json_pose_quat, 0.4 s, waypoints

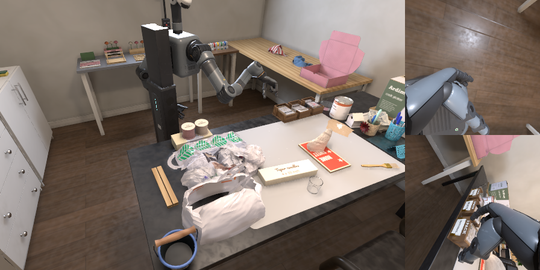R 456 -490 871, -25 -50 -83, 91 -42 -2, 53, tips 17 0 124, 28 94 125, 6 44 75, -13 40 66. L 212 236 502, 63 -66 -41, 11 -45 89, 96, tips 17 13 122, 29 -106 123, 6 -107 125, -18 -107 121. Base. Camera -768 -1314 1570, 49 64 -59, 79 -61 -1
{"right": {"position": [0.456, -0.490, 0.871], "rotation": [0.149, 0.804, 0.518, -0.252], "gripper": 0.053, "thumb": [0.017, 0.000, 0.124], "index": [0.028, 0.094, 0.125], "middle": [0.006, 0.044, 0.075], "ring": [-0.013, 0.040, 0.066]}, "left": {"position": [0.212, 0.236, 0.502], "rotation": [0.478, 0.810, 0.220, 0.258], "gripper": 0.096, "thumb": [0.017, 0.013, 0.122], "index": [0.029, -0.106, 0.123], "middle": [0.006, -0.107, 0.125], "ring": [-0.018, -0.107, 0.121]}, "base": [0.000, 0.000, 0.000]}

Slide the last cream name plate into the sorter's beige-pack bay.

{"right": {"position": [0.471, -0.437, 0.914], "rotation": [0.148, 0.804, 0.518, -0.253], "thumb": [0.017, -0.001, 0.124]}}
